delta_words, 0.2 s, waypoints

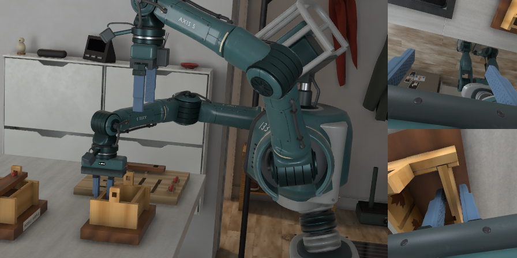R -202 557 1631, 0 100 1, -99 0 13, 24. L -88 233 1337, 0 100 0, 12 0 99, 110. Base. Camera 1545, 1 21 98, 100 -7 0

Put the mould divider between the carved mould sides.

R up 16 B500500500
